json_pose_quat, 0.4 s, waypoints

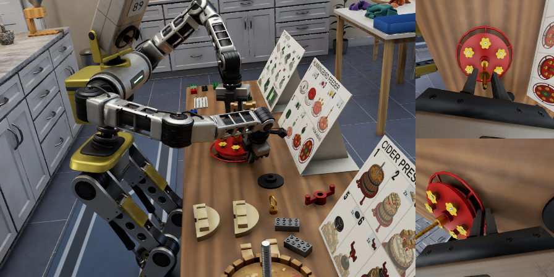R 487 -21 802, -28 38 -88, 52 -71 -47, 6. L 427 61 917, 0 0 -100, 100 -9 0, 30. Base. Camera 688 -1250 1506, -24 86 -44, 97 22 -10
{"right": {"position": [0.487, -0.021, 0.802], "rotation": [0.229, -0.923, -0.301, 0.075], "gripper": 0.006}, "left": {"position": [0.427, 0.061, 0.917], "rotation": [0.002, 0.737, 0.676, 0.002], "gripper": 0.030}, "base": [0.000, 0.000, 0.000]}

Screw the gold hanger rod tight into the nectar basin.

{"right": {"position": [0.486, -0.021, 0.802], "rotation": [0.229, -0.923, -0.301, 0.074], "gripper": 0.000}, "left": {"position": [0.427, 0.061, 0.918], "rotation": [0.001, 0.741, 0.671, 0.001], "gripper": 0.000}}
